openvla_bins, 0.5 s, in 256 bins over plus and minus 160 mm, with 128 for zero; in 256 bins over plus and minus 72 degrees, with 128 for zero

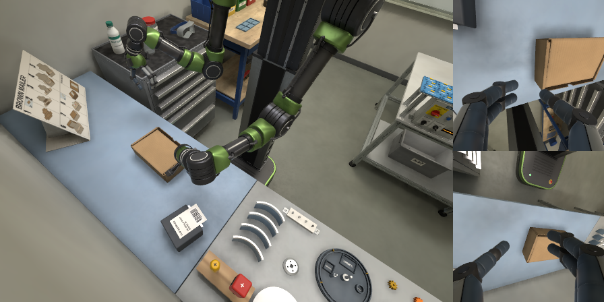R -376 -303 968, 19 80 57, 92 7 -39, 59, tips 0 -39 145, 12 37 146, -12 37 147. L -153 52 797, -17 26 95, -64 -76 10, 33, tips 0 26 146, 12 -24 147, -12 -25 147. Base. Camera 1711, 7 -57 -82

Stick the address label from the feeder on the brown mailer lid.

126 128 129 128 128 128 120 128 128 128 128 128 128 128 128 128 126 128 128 128 128 128 68 128 128 128 128 128 128 128 128 128 122 142 128
